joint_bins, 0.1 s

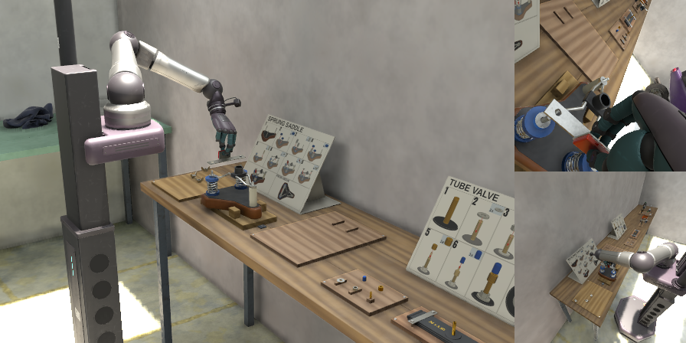R joints -68 74 -62 98 32 61 83, 451 79 195, -20 -1 -98, 4 -100 0, 5, tips 15 36 124, 23 56 126, 6 56 125, -10 43 56, -22 42 51. Torso joints 891. Base. Camera -670 -1841 867, 52 79 -32, 83 -55 -1

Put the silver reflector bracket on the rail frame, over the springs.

127 129 127 128 130 128 127 0 128 128 128 128 128 128 128 128 128 128 128 128 128 128 128 128 128 128 128
